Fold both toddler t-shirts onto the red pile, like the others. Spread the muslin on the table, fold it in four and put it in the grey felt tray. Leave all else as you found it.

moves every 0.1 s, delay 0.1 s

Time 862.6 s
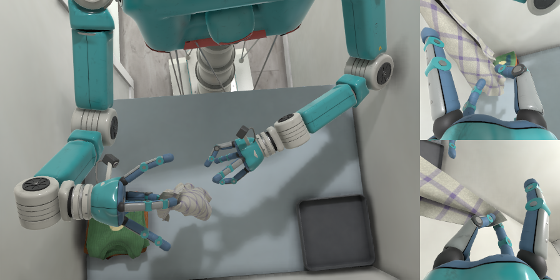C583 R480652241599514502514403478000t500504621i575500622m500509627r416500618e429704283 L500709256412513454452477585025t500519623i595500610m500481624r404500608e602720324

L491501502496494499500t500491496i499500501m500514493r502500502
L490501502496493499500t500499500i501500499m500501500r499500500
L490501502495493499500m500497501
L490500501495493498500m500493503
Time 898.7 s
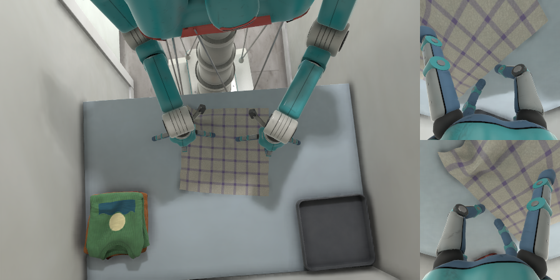C583 R479772283500600496503496400027t500479623i591500613m500520623r404500609e450724352 L544772280500600496505504600028t500520623i595500610m500479623r404500609e577720346

R499507489504507500500e498499481 L500508488504500499500
R500504493502505500500 L499504492
R500502497 L500501497501500500500
hold
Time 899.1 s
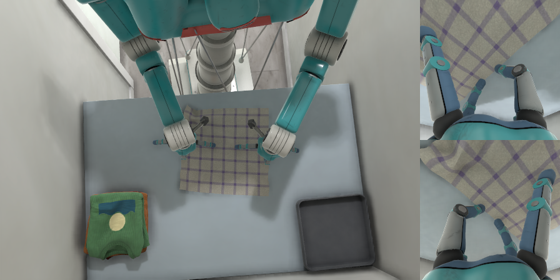C583 R479775279500600500495500400027t500479623i591500613m500520623r404500609e450724346 L544775276500600500505500600028t500520623i595500610m500479623r404500609e575718341

R500499501500500500500 L500499501
hold
hold
R501502499 L500502501
R501505498 L499506501
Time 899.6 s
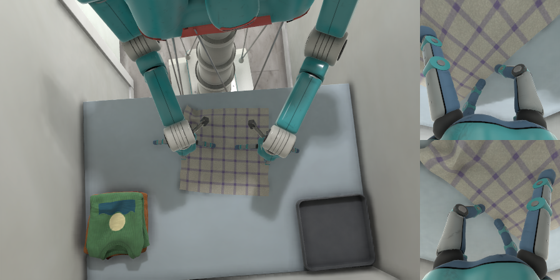C583 R479775279500600500495500400027t500479623i591500613m500520623r404500609e450724346 L544775276500600500505500600028t500520623i595500610m500479623r404500609e575717341

R500507497 L498508502499500500500
R500507498 L498507501
R500503499 L499504502
R500500500
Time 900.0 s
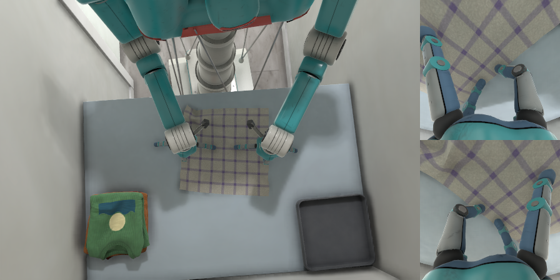C583 R479779278500600500495500400027t500479623i591500613m500520623r404500609e450724345 L544779276500600500505500600028t500520623i595500610m500479623r404500609e575718341

L500499500
hold
hold
R500500501 L500500501
R500501501 L500501501
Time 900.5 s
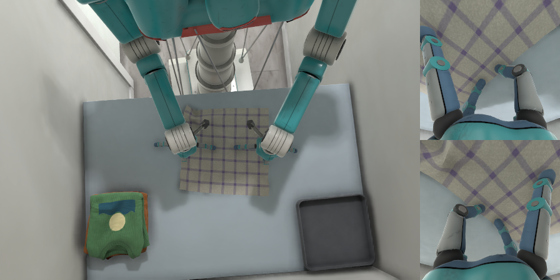C583 R479779278500600500495500400027t500479623i591500613m500520623r404500609e450724345 L544779276500600500505500600028t500520623i595500610m500479623r404500609e575718341

R500502501 L500502501
R500501500 L500501501
R500501500 L500501501
R500501500 L500502500
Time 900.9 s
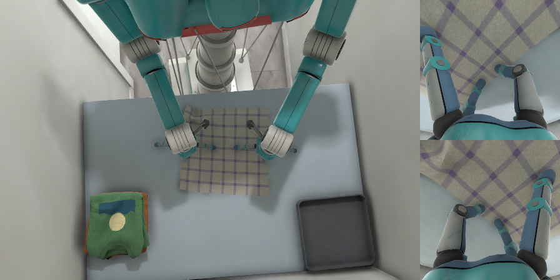C583 R479780278500600500495500400027t500479623i591500613m500520623r404500609e450724345 L544780276500600500505500600028t500520623i595500610m500479623r404500609e575718342

R499502501 L500502500
R499502501 L500501500
L500502501
R500502501
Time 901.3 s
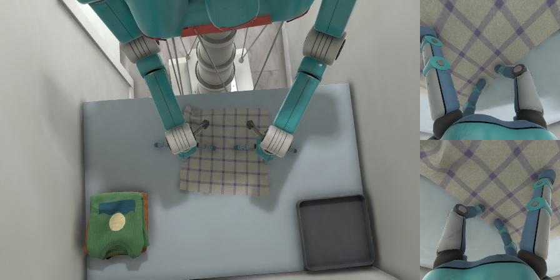C583 R480781278500600500495500400026t500480623i591500613m500519623r404500609e450724345 L544781276500600499505501600026t500520622i595500610m500480622r404500609e574718341

Lt500501501
Rm500501501 Lm500499501
hold
Rm500502501
Rt500503501i505500495m500498501 Lt500497501m500503501
Rt500504501m500496501 Lt500496500m500504500
Rt500504500 Lt500496500m500504500
R499502501t500505500m500496500 Lt500495500m500505500
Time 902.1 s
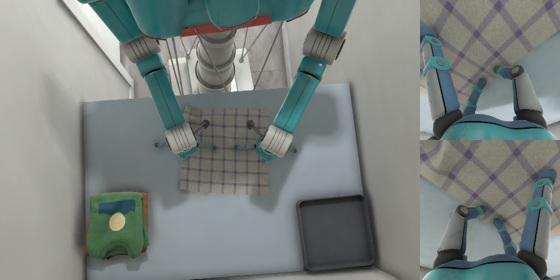C583 R480780278500600500495500400020t500483623i592500612m500517623r404500609e450724344 L544781276500600499505501600020t500516623i595500610m500483623r404500609e574718341

Rt500505500m500495500
L500501501t500496500m500504500
Rt500504501m500496501 Lt500496500m500504500
Rt500504501m500496501 L500502501t500496500m500504500
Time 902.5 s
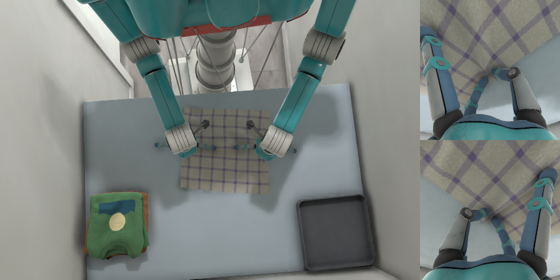C583 R480781278500600500495500400007t500490623i592500612m500511623r404500609e450724345 L544781276500600499505501600010t500511623i595500610m500488623r404500609e574718341

Rt500504501m500496501 Lt500496501m500504501
Rt500505500m500496500 Lt500497501m500504501
Rt500505500m500495500 Lt500496501m500504501
Rt500503500m500494501 Lt500495500m500505500
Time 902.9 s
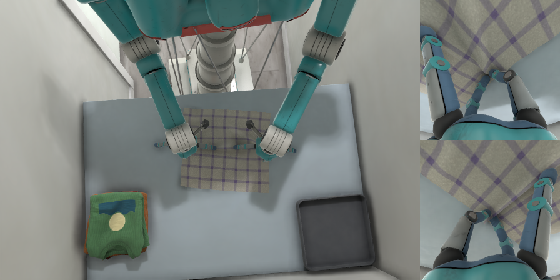C583 R480780278500600500495500400000t500494624i592500612m500508624r404500609e450724344 L543781276500600499505501600002t500507624i595500610m500492624r404500609e574718341

Rt500514492i503500498m500481488r501500501 Lt500494499m500506500
Rt500527479i501500500m500464468r503500503 Lt500499499m500507501
R499503501t500537466i497500502m500457448r506500505 L501503501t500486491i499500500m500520487r502500501
R499502501i494500504r507500505 L501502502t500474480i498500502m500534468r504500504
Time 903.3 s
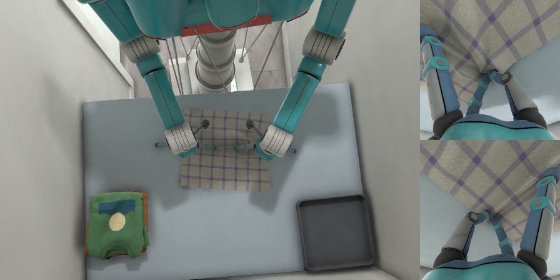C583 R480780278500600499495499400000t500495624i592500612m500507624r406500611e450724345 L543780276500600499505501600000t500505624i595500610m500497625r405500609e574718341

Rt500534468i494500504m500456449r506500504 Lt500465468i495500504m500540448r505500504
Ri497500502m500457450r505500504 L501502502i495500504r505500504
R501502503t500531470i499500500r506500504 Li494500504m500541450r505500504
Li495500504r505500504
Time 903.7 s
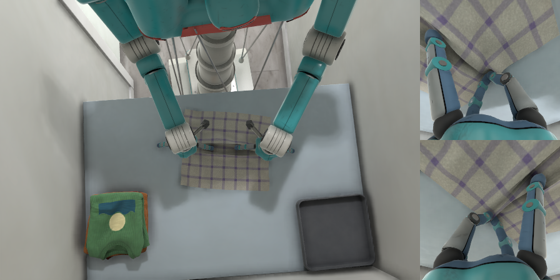C583 R480780278500600500495500400000t500498622i583500619m500506624r413500616e450724345 L543781276500600499505501600000t500502622i589500615m500496624r410500614e574718341

Rr505500503 Li495500503r506500504
Ri503500498r505500503 Li495500503r506500504
Rr505500503 L501503501i497500502r505500503
Rr504500502 Li496500502r505500503
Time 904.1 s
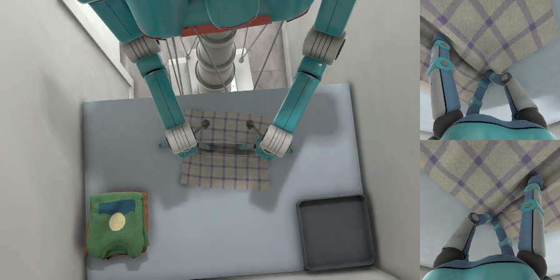C583 R479780278500600500495500400000t500499622i581500620m500507624r419500620e450724345 L543781276500600499505501600000t500502622i583500618m500496624r416500618e574718341

Rm500456449
L501502501r504500502
Rr502500501 Li497500501
Li497500502r502500501
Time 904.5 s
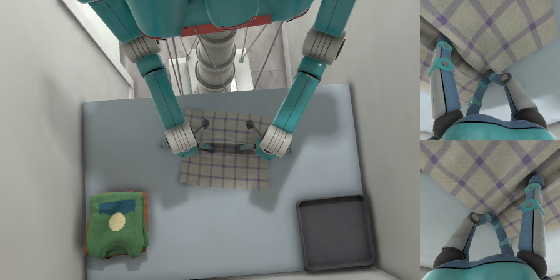C583 R480780278500600500495500400000t500499622i582500619m500507624r422500621e450724345 L543781276500600499505501600000t500502622i580500620m500496624r420500620e574718341

Li496500502r502500501
Lr502500501
Li499500500
Li499500500
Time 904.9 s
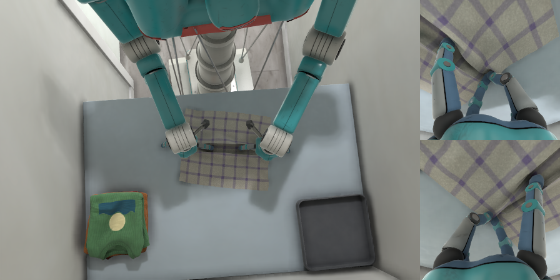C583 R479780278500600500495500400000t500499622i582500619m500507624r423500622e450724345 L543781276500600499505501600000t500502622i576500622m500496624r422500621e574718341

Li499500500r501500500
hold
Lr502500500
hold
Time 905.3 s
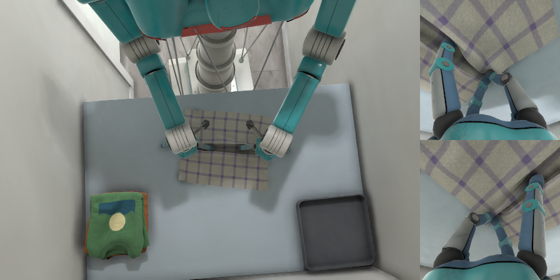C583 R480780278501600500495500400000t500499622i582500619m500507624r423500622e450724344 L543781276500600499505501600000t500502622i575500622m500496624r424500621e574718341

hold
hold
hold
hold
